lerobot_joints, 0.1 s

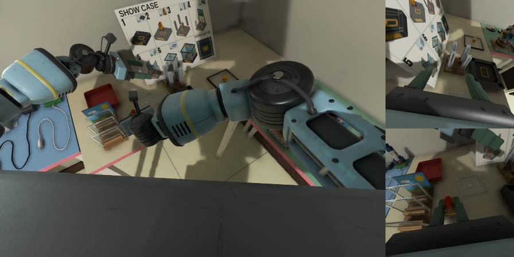R joints 110 -14 -116 81 -157 51 95, 499 242 63, 63 51 -59, 64 -77 1, 23. L joints 95 46 -77 72 -60 37 -56, 688 233 117, 49 -68 -54, -82 -58 -1, 80. Torso joints 398. Base. Head 3 60. Camera 183 4 525, 50 3 -87, 5 -100 0
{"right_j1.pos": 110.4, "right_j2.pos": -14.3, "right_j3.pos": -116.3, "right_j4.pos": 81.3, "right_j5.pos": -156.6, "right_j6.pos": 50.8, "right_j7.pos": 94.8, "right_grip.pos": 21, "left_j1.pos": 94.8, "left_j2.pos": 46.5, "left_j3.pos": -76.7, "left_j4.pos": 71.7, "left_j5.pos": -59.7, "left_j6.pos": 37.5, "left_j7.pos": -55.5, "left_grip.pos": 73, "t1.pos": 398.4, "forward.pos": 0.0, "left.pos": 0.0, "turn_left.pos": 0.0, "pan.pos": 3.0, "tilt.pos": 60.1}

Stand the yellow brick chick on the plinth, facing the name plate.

{"right_j1.pos": 114.7, "right_j2.pos": -8.7, "right_j3.pos": -115.7, "right_j4.pos": 86.8, "right_j5.pos": -154.8, "right_j6.pos": 50.5, "right_j7.pos": 94.8, "right_grip.pos": 12, "left_j1.pos": 94.8, "left_j2.pos": 46.5, "left_j3.pos": -76.7, "left_j4.pos": 71.8, "left_j5.pos": -59.8, "left_j6.pos": 37.4, "left_j7.pos": -55.4, "left_grip.pos": 73, "t1.pos": 398.2, "forward.pos": -0.1, "left.pos": 0.0, "turn_left.pos": 0.0, "pan.pos": 3.1, "tilt.pos": 60.0}
